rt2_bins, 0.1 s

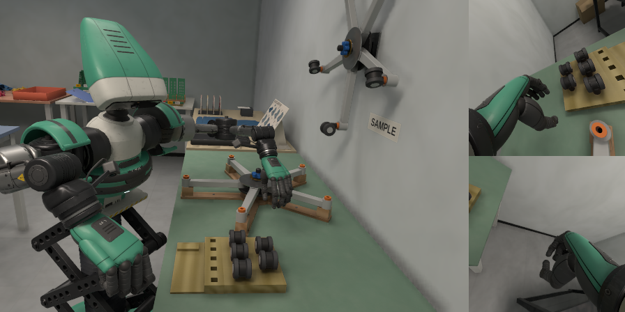R 481 -400 207, 0 0 -100, 99 10 0, 2, tips 18 35 107, 18 60 108, 6 44 75, -10 40 66, -21 39 60. L 535 167 149, 6 -8 -99, -74 67 -10, 54, tips 15 -13 125, 21 -81 126, 4 -81 125, -12 -82 122, -28 -84 109. Base. Camera 811 -723 590, -40 86 -31, 90 43 6

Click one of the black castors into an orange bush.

0 128 128 128 128 128 128 251 128 128 128 128 128 128 128 128 128 128 128 128 128 128 128 132 111 123 127 125 116 112 128 128 128 128 128 128 128 128 128 128 128 128 128 128 128 128 128 128
